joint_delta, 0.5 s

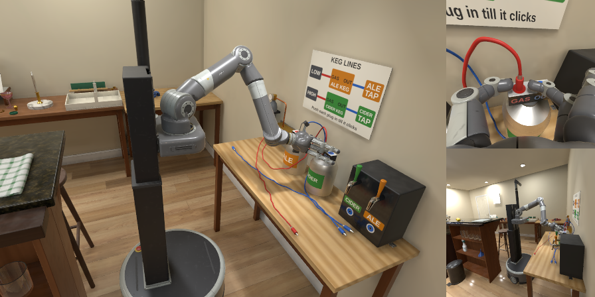R joints -29 62 -41 119 30 -74 144, 760 -116 1009, 96 -20 -20, -20 -98 2, 26, tips 0 -26 158, 30 124 158, 0 23 160, -30 122 159. Torso joints 835. Base. Camera -102 -1112 1610, 28 84 -47, 95 -30 4

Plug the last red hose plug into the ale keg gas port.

R483467493563497469501500t500500500i500501499m500501500r500504496
